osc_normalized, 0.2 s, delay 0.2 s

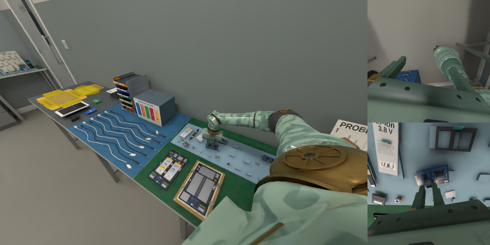R 396 -501 933, 0 1 -100, -82 -57 0, 18. L 298 398 1162, 0 0 -100, 0 -100 0, 110. Base. Camera 95 -53 1528, 62 -48 -62, -62 -79 0

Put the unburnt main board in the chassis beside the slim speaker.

[0.000, -0.001, -0.004, 0.000, 0.000, 0.000, 0.67, 0.000, 0.000, 0.000, 0.000, 0.000, 0.000, -1.00, 0.000, 0.000, 0.000]
